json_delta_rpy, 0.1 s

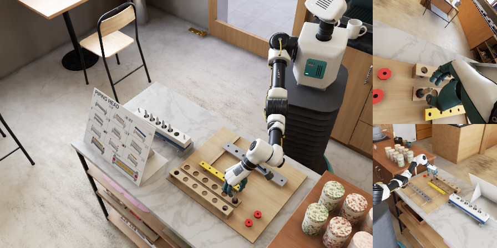R 725 -166 893, 0 0 -100, 71 -70 0, 28, tips 15 25 124, 24 69 126, 6 68 125, -10 40 66, -21 39 59. Base. Camera 1520 45 2160, -61 -32 -73, -40 91 -6

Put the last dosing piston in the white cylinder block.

{"arm": {"position": {"x": 0.2, "y": 0.1, "z": -5.9}, "grip": 0.20, "thumb": {"thumb_x": 0.0, "thumb_y": 2.5, "thumb_z": 0.0}, "index": {"index_x": 0.0, "index_y": -3.0, "index_z": 0.0}, "middle": {"middle_x": 0.0, "middle_y": -2.5, "middle_z": 0.0}}}
